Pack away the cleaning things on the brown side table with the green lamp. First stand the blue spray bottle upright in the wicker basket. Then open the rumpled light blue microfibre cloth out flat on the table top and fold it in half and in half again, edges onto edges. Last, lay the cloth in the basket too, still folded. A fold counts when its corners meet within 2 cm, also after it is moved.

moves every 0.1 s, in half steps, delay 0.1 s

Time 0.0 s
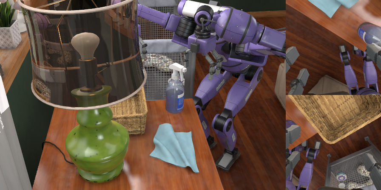C532 R475685641500600500425500566128e465645722 L552675578500600500425500566128e631638561

hold
R504498499500496500500
R510496497498492501495
R519492494496484499500
R527490491494478500491
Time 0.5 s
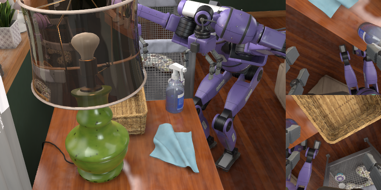C532 R476684640500600499422501562126e465645722 L552675578500600500425500566128e631638561

R534488487492472501500e498504492
R537484486491468499496e496506489
R539484485491468499500e497504490
R539484485492468501496
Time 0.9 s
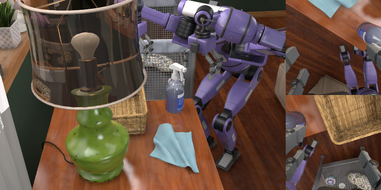C532 R485681637501600492409504541115e465645720 L552675578500600500425500566128e631638561

R540484487492466501500
R539484485491466499496
R539484485491468499500
R541486485491466499496
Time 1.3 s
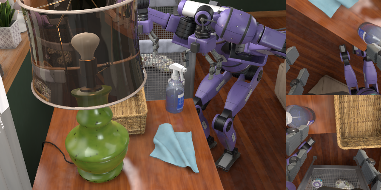C532 R494677634504599486401506515106e465644717 L552675578500600500425500566128e631638561

R542486487491466499500
R539484485491468499496
R539484485491468499500
R539484485491466499496
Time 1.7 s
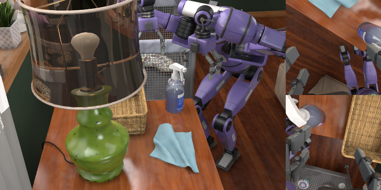C532 R502674631508598481401507492098e465644715 L552675578500600500425500566128e631638561

R540486487491466499500e503490489
R542488487492466501496e499496484
R542490487492466501500
R541494485491468499496
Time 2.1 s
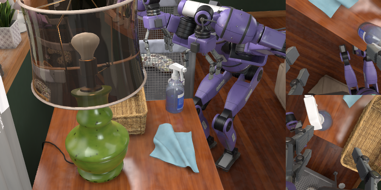C532 R511671628513597478406505466089e465642711 L552675578500600500425500566128e631638561

R543496484491468499500
R545502483491466499497
R541508485491470499500
R536510488491474499500
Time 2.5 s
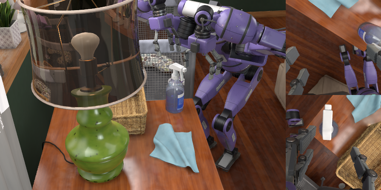C532 R521671625520595476418502443081e464643705 L552675578500600500425500566128e631638561

R529508491494480500500
R521506493497486499500
R511504496497492499500
hold
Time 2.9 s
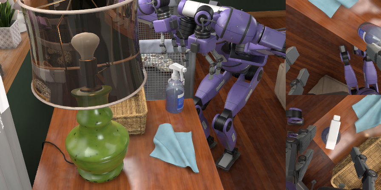C532 R527673623523594475427500432081e464644701 L552675578500600500425500566128e631638561

R500500500500500500500
hold
R500500500500500500494
R499508498
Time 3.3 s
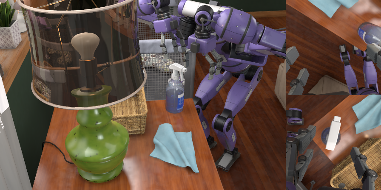C532 R527673623523594475427500432081e464644701 L552675578500600500425500566128e631638561

R503522497500500500485
R508540493e499506496
R512552490500498500488
R511556488
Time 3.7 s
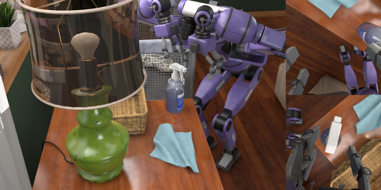C532 R528679622523594475427500432064e464645701 L552675578500600500425500566128e631638561

R509556489500498500495
R508548493
R507534496
R505518496
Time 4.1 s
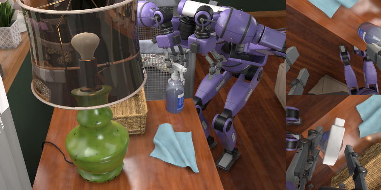C532 R530691619524594475428500431055e462650698 L552675578500600500425500566128e631638561

hold
R500502500
R500500500500500500460
R500500500500500500460
R500500500500500500460
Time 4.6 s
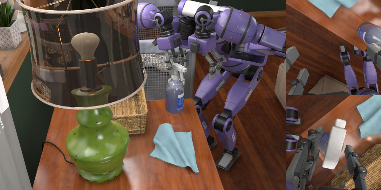C532 R530692619524594475428500431055e462650698 L552675578500600500425500566128e631638561

hold
R500500500500500500466
hold
hold
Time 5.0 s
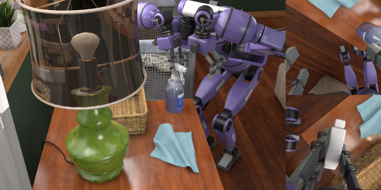C532 R531692619524594475428500431024e462650698 L552675578500600500425500566128e631638561

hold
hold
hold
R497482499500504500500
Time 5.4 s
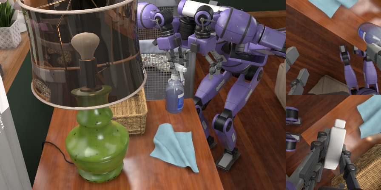C532 R531692619524594475428500430024e462650697 L552675578500600500425500566128e631638561

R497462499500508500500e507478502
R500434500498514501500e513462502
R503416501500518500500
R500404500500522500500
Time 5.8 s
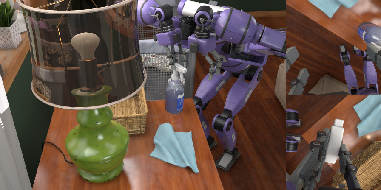C532 R530685619522594474424500435026e464646698 L552675578500600500425500566128e631638561

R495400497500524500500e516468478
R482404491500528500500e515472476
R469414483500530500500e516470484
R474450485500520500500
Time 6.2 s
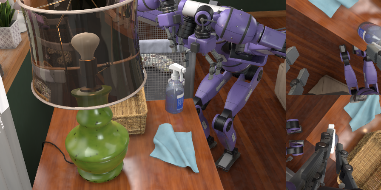C532 R529663618517594470413500451013e467638695 L552675578500600500425500566128e631638561

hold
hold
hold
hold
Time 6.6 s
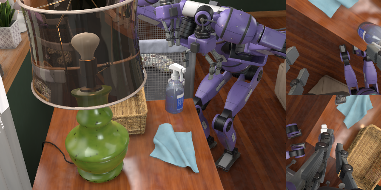C532 R525656616514594469409500459013e468636694 L552675578500600500425500566128e631638561

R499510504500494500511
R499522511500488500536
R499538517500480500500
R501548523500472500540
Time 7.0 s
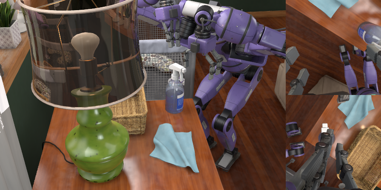C532 R525659618516594469411500454014e467638695 L552675578500600500425500566128e631638561

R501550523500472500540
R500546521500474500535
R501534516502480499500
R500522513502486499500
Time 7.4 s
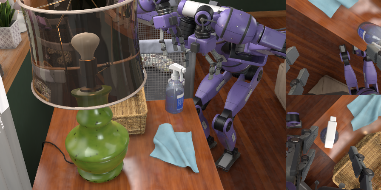C532 R525669622521594473422499437080e464644700 L552675578500600500425500566128e631638561

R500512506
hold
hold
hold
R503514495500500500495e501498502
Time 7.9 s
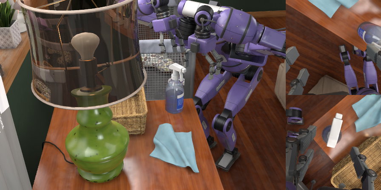C532 R525672624523594475426500432080e463646701 L552675578500600500425500566128e631638561

R508532491500500500487
R511546488
R512554486500500500480
R514558485
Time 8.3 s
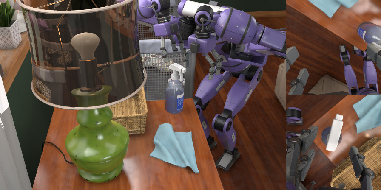C532 R527679622523594475426500432068e463648700 L552675578500600500425500566128e631638561

R514554485500500500496
R511544488
R508530491
R505516496
